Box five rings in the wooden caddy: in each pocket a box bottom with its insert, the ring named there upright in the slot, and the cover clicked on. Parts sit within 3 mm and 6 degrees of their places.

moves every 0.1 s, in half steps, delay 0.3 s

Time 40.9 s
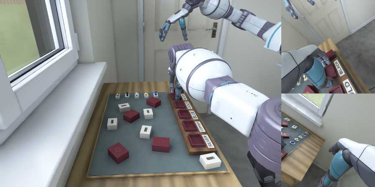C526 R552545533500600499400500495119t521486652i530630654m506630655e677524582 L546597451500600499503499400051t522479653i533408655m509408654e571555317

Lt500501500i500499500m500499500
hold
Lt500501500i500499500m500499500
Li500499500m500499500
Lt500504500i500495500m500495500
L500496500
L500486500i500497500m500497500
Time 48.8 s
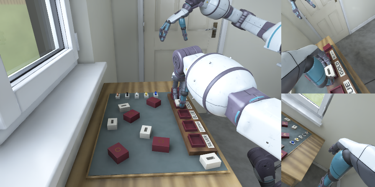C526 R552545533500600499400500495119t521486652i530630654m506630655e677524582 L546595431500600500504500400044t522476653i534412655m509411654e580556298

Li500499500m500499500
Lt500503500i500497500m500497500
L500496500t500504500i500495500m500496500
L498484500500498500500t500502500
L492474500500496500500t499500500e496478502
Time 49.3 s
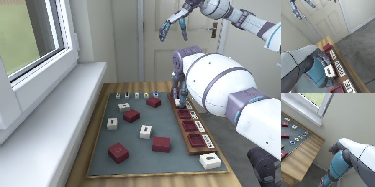C526 R552545533500600499400500495119t521486652i530630654m506630655e677524582 L546595431500600500503500400048t522478654i534409655m509409655e580556298

L466472499500494500500e492478508
L436478500500492500500t499496500i500502500m500502500e489484518
L410488499500488500500m500501500e485492526
L398492499500486500500t500491499i499504499m500504499e481492535
L392496499500486500500t500498500i500502500m500502500e479494539
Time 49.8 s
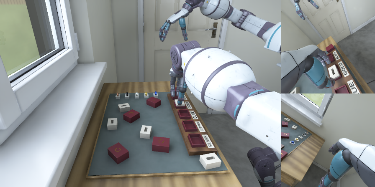C526 R552545533500600499400500495119t521486652i530630654m506630655e677524582 L542591430500600500506500400055t522480654i534405655m509405655e579553299

L390496501500486500500t500495499i500503499m500503499e477492545
L390500499500486502500t500502500i500500501m500500501e479492543
L392502499500486502500t500502500m500499500
L392508499498484502500i500499500
L394512499498486502500
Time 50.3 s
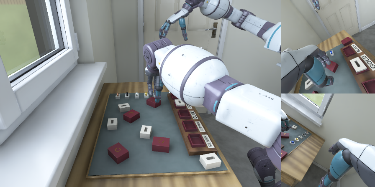C526 R552545533500600500400500495119t521486652i530630654m506630655e677524582 L515589431501600500518500402044t521473653i534409654m509409654e574551307

L404514499500488502500e482500553
L420516501500490502500e485500546
L442516500500492504500e489502534
L462516499500494504500e493506522
L478514499e496502510
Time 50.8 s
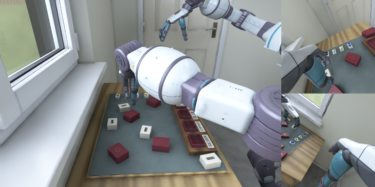C526 R552545533500600500400500495119t521486652i530630654m506630655e677524582 L489591430502600500529500404047t521475653i534408654m509408654e569551321

L490512500500498502500e498502504
hold
hold
hold
hold
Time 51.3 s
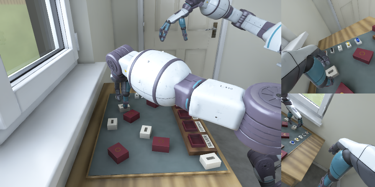C526 R552545533500600499400500495119t521486652i530630654m506630655e677524582 L482595430501600501532500405047t521475653i534408654m509408654e567552327

L500506500
L500514500
L500520500
L500518500t500498500i500501500m500501500
L500516500t500495500i500504500m500505500
L502512500
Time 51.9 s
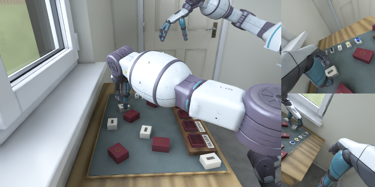C526 R552545533500600499400500495119t521486652i530630654m506630655e677524582 L482596431500600501532500405047t521475653i534408654m509408654e568552327

Lt500496500i500504500m500505500
L500502500t500496500i500504500m500505500
hold
Lt500501500i500504500m500505500
Lt500498500i499500500m500501500
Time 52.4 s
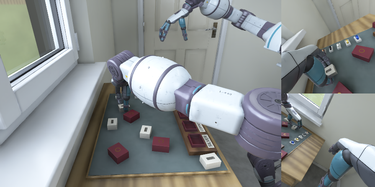C526 R552545533500600499400500495119t521486652i530630654m506630655e677524582 L482599431500600501532500405038t522471653i534412654m509413654e568554326

Lt500491498i499502499m499503498
L500498500t501483496i499505499m499505498
L502484498t501482495i500507498m499507497
L510468498500494500500t501484496i500508498m500508497
L532456489500482502500m500509497
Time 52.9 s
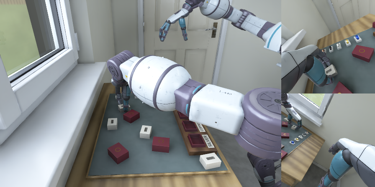C526 R552545533500600499400500495119t521486652i530630654m506630655e677524582 L482599431500600501532500405034t522470653i533415654m509416654e568554327

L557456480500468502500e524462421
L583460473502456504500e535460399
L599468471502448504500e541486401
L609478467502444504500e539500415
L609482467502440504500
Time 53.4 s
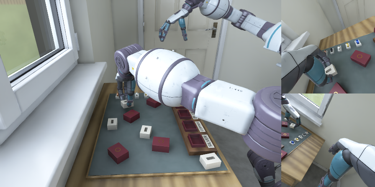C526 R552545533500600499400500495119t521486652i530630654m506630655e677524582 L488592429499600500543500410032t522467653i534415654m509416654e570550318

L611486467500438504500
L613490468498438504500
L613496468496438502500e509482482
L611500469496438502500e500482498
L599504471496444502500e492476512
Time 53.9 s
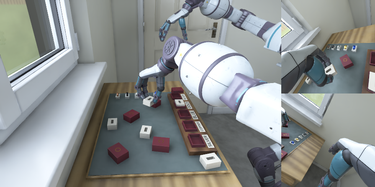C526 R552545532500600499400500495119t521486652i530630654m506630655e678524582 L515586420494600500581505442032t522467653i534415654m509416654e580546297

L585508475494452502500e487472520
L563512482494464500500e485478524
L544514489494476498500
L522516493496486498500
L508514498
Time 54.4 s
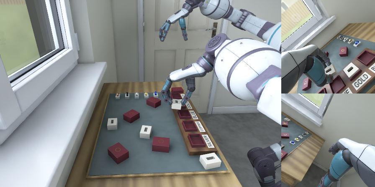C526 R552545532500600499400500495119t521486652i530630654m506630655e677524582 L541587412491600496599509488032t522467653i534415654m509416654e581542295

hold
L500502500498500498500
L500500500498500498500
hold
hold
